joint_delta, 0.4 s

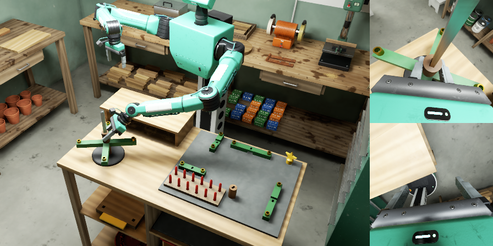R joints 108 62 -91 122 -75 98 -118, 461 -281 316, 0 0 -100, 0 -100 0, 110. L joints 83 19 -100 75 -126 33 44, 805 -14 137, 64 -42 -64, -55 -84 1, 34. Torso joints 704. Base. Camera 1618 1147 1319, -61 -49 -62, -64 77 2

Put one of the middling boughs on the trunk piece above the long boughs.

R501500500501500500501500 L500500499500503500498522 B500500500
